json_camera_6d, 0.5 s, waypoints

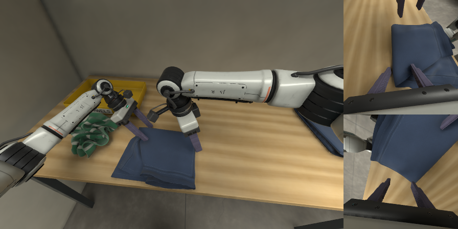R 85 93 503, 33 66 68, -21 -65 73, 74. L -113 79 621, 56 68 47, -15 65 -75, 70. Base. Head 6 45. Camera 1315, 0 -71 -70
{"right": {"position": [0.085, 0.093, 0.503], "rotation": [-0.920, 0.386, 0.075, -0.213, -0.649, 0.731], "gripper": 0.074}, "left": {"position": [-0.113, 0.079, 0.621], "rotation": [0.813, -0.349, -0.467, -0.152, 0.647, -0.747], "gripper": 0.070}, "base": [0.000, 0.000, 0.000], "head": [0.098, 0.781]}

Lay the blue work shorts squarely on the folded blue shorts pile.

{"right": {"position": [0.094, 0.073, 0.566], "rotation": [-0.904, 0.212, 0.371, 0.156, -0.645, 0.748], "gripper": 0.073}, "left": {"position": [-0.113, 0.081, 0.622], "rotation": [0.813, -0.348, -0.468, -0.151, 0.649, -0.745], "gripper": 0.071}, "base": [0.000, 0.000, 0.000], "head": [0.098, 0.782]}
